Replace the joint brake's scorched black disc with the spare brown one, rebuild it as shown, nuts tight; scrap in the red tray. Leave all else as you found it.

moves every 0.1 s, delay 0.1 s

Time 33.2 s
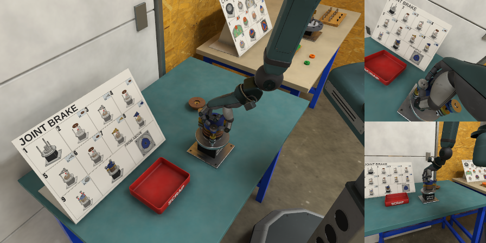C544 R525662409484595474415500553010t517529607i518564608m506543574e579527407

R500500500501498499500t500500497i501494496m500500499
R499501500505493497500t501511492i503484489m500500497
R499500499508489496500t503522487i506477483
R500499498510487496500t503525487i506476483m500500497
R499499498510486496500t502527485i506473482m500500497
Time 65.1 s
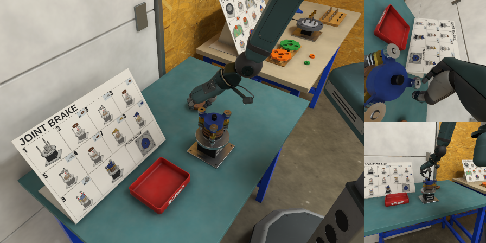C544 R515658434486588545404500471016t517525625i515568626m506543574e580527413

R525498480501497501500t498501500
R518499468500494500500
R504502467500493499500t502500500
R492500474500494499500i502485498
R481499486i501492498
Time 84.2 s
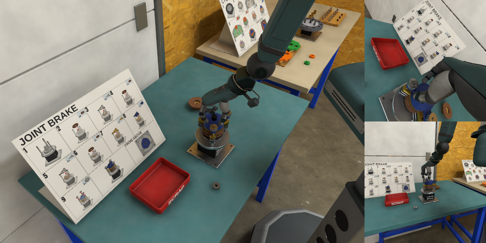C544 R526658415500600499402500520015t515526625i515568625m507544574e584522407

R512499472501494500500t500501500
R500500464500491500500t502499500
R488501468500492499500
R481501478500495499500i503486499
R476499496500499500500i501492499
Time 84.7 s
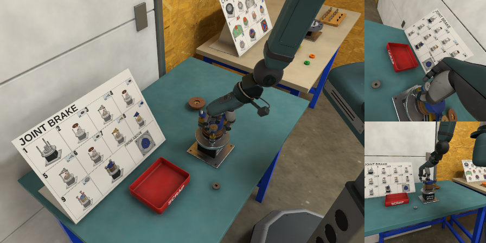C544 R525658402500600501400500509015t515526624i515569625m507544574e583522401

R477500511500502500500i500498500
R488500526500506500500i499501500
R501500534500508501500
R514499530500507501500t494502500
R522500521500504500500t487504500
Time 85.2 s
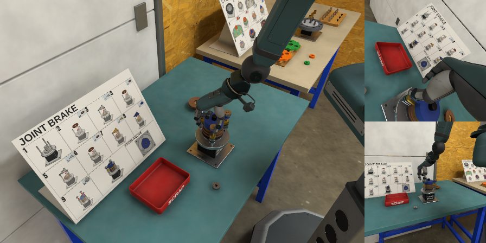C544 R522658412501600500402501518024t529517625i515567625m507544574e582523406

R523499507t488510499
R522501490501498500500t494504499
R512499471501494500500t496501500
R500500463500491500500t498500500
R487501469500492500500
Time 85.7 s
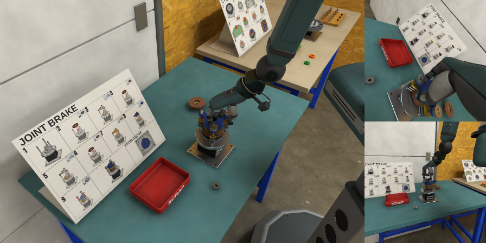C544 R528657407499600500401499513020t514526624i513578626m507544574e584521403

R480501479i502488499
R476499496i501493499
R478499511499502500500t501500500i501499500
R488500526500506500500i500501500
R501500535500508500500
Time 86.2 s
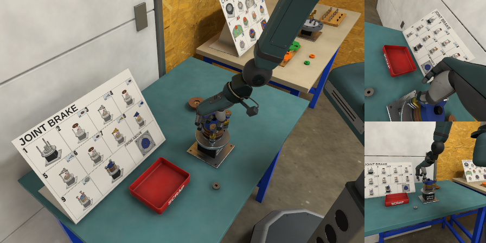C544 R519658406500600500401500513017t522523625i516567625m507544574e581523402

R513499530500507500500
R521500520t485504500
R523500506t484511499
R523500490501498500500t495504499
R513499472500494500500t499501500
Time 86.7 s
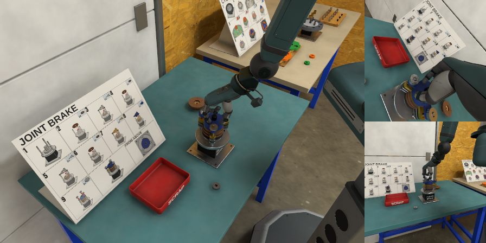C544 R529657413500600500402500518014t514527624i515568625m507544574e584521406

R500500464500492500500
R487501469500493500500t501499500
R482501478500495499500i503487499
R486500490i501493499
R494500498i500498500
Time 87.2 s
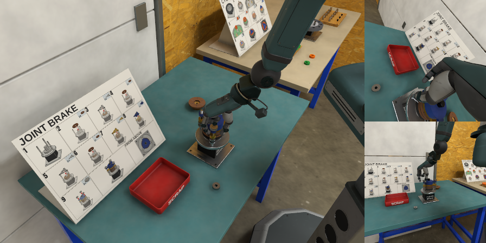C544 R524657401500600500400500509014t515526624i516567625m507544574e582522400

Ri499501500
hold
hold
hold
R490500506500501500500
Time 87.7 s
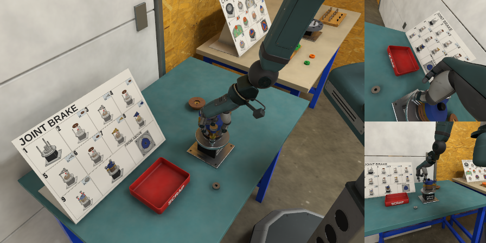C544 R523657401500600500400500509015t515526624i515568625m507544574e582522400

R483500513500503500500
R488500526500506500500
R501500536500508500500
R514499531500507501500
R522500520t481504500
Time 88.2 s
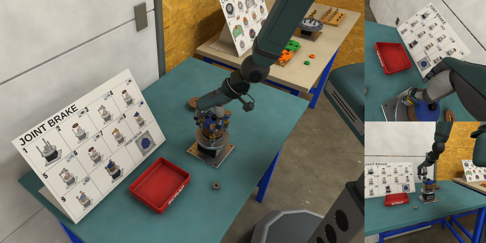C544 R522658412501600499402501519024t530517625i515568625m507544574e582523406

R523499506t483511499
R523500490501498500500t495504499
R512499472501494500500t500501500
R500500464500491499500t502499500
R487501469500492499500i502493499
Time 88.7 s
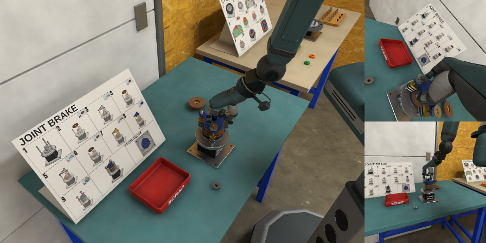C544 R528657407499600500401499513021t514526624i513580626m507544574e584520403

R481501478500495499500i503485499
R476500495500499500500
R478500510499502500500i500499500
R488500526500506500500
R501499535500508500500i499502500
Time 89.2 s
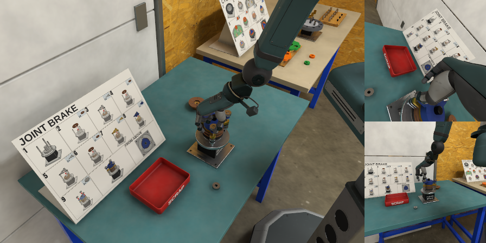C544 R519658406501600500401501513017t522523625i516567625m507544574e581523402

R513499531500507501500t494503500
R521500520500504501500t485505500
R523500506t486512499
R523500489501498500500t495504499
R513499472501494500500t499501500
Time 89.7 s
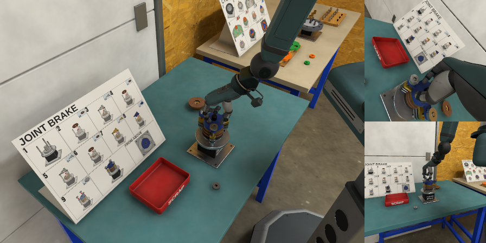C544 R529657413500600500402500519014t514527624i515568625m507544574e584521406

R500500464500491499500t501499500
R487501468500492499500
R481501478500495499500i503485499
R476499495500499500500
R477500511499502500500i500498500
